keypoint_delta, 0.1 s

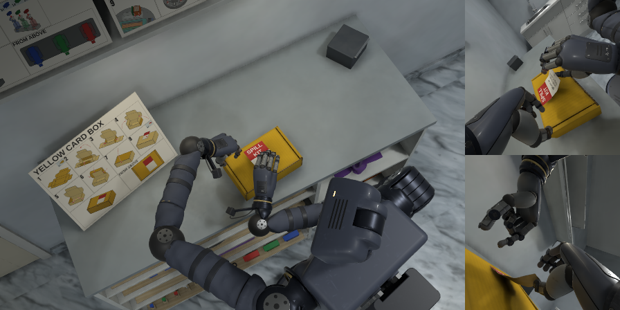R -20 1546 677, 26 42 87, -8 -89 46, 24, tips 14 27 124, 22 66 125, 4 66 125, -13 67 122, -27 69 109. L -142 1555 685, 0 100 -1, -82 0 -57, 18, tips 15 -24 124, 15 -71 126, 6 -43 74, -10 -40 66, -21 -39 59. Base. Camera 2530, -8 91 41, 100 9 0

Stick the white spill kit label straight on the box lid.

R504515496499504497499496501t501499500i500500500r500500500l500501500 L537509521499500501499500501t500500500i500500500m499500500r500500500l500500500 B500500500
